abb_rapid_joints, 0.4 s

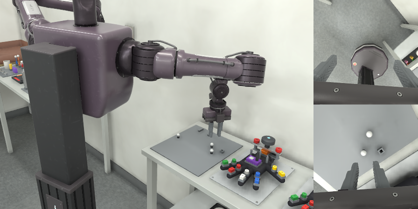R joints 84 67 -103 103 -72 -7 84, 432 -341 102, 0 -1 -100, 66 -75 0, 27. L joints 146 54 -139 117 -76 27 166, 424 287 315, 0 0 -100, 39 -92 0, 110. Torso joints 800. Base. Camera -679 -684 747, 79 45 -41, 50 -87 1
T_ROB_R: MoveAbsJ [83.8,66.9,-103.1,102.6,-72.2,-6.8,83.7], vmax, fine, tool0;
T_ROB_R: g_MoveTo 27.0;
T_ROB_L: MoveAbsJ [146.3,53.7,-139.5,117.0,-76.1,26.6,165.7], vmax, fine, tool0;
T_ROB_L: g_MoveTo 110.0;
Set_torso [799.5];
Set_base [0.0,0.0,0.0];

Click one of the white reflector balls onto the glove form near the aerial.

T_ROB_R: MoveAbsJ [80.4,63.9,-107.6,99.2,-64.4,-8.3,83.6], vmax, fine, tool0;
T_ROB_L: MoveAbsJ [146.4,53.7,-139.5,117.1,-76.2,26.6,165.6], vmax, fine, tool0;
Set_base [0.1,0.0,0.0];
